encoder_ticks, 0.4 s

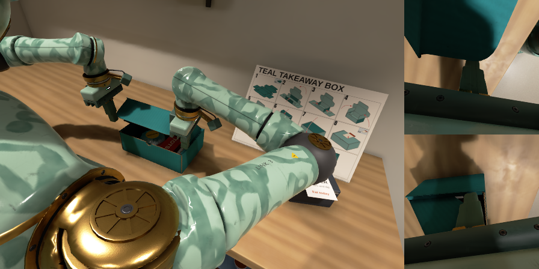R joints 92 38 -78 118 120 -113 23, 444 -117 113, 12 10 -99, -99 -4 -12, 0. L joints 100 41 -83 120 126 -111 28, 429 133 139, 10 -8 -99, -99 -5 -9, 0. Torso joints 301. Base. Camera 2 -337 523, 75 28 -60, 40 -91 6
3090,2480,1161,3387,3413,760,2309,0,3188,2518,1107,3418,3486,789,2362,0,301,0,0,2048

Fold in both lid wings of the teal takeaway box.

3089,2479,1160,3384,3416,760,2307,0,3350,2470,1103,3346,3654,720,2389,0,301,0,0,2048
